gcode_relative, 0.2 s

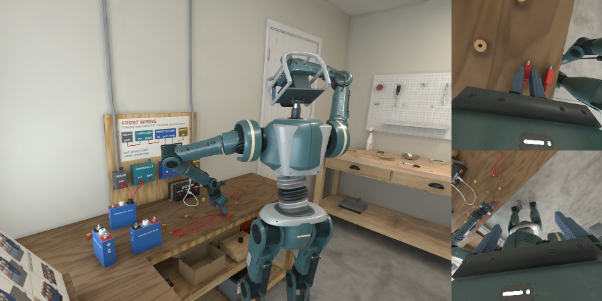R 337 -103 638, 0 0 -100, 0 -100 0, 110. L 295 239 23, 20 -42 -88, -89 -45 1, 13. Base. Camera -898 559 654, 94 -26 -22, -26 -97 3

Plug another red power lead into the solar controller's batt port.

T2 G91 G1 X0.0 Y10.2 Z21.4 A0.0 B0.0 C0.5 S0.0
